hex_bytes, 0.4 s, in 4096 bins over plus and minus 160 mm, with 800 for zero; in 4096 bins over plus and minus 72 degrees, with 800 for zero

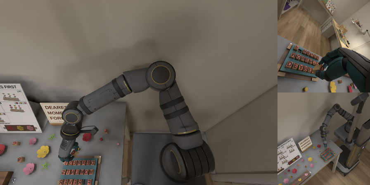R -273 590 79, -8 100 -2, -46 -6 -88, 15, tips 13 25 105, 20 53 105, 5 53 105. Base. Head 1 57. Camera 737, 0 84 54, 100 0 0

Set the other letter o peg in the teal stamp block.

A96AA1A8179F83C695FF28008008008008008008027F37F7800800800800800
